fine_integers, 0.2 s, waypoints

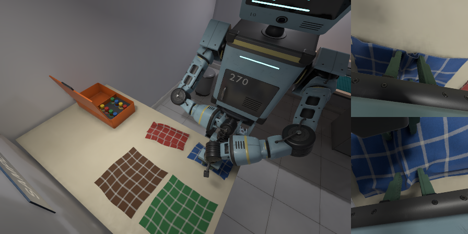R 322 8 16, 24 -2 -97, -2 -100 1, 33. L 407 5 16, -19 0 -98, -3 -100 1, 33. Base. Camera 855 31 831, -58 -33 -74, -54 84 6
32232,755,1609,31024,-236,3842,3333,40722,462,1600,31231,-405,-3062,3316,0,0,0

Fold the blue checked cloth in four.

32268,674,1306,31000,-229,3809,3307,40695,572,1296,31262,-399,-3098,3303,0,1,0
